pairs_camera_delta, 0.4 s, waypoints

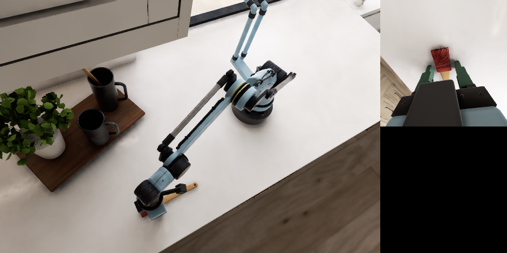R -113 251 801, -4 42 91, -47 -81 35, 54. Camera 848, 12 -45 -88

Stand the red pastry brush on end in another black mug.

rotation rx=+0.0 ry=+0.0 rz=+0.0 grip=-53
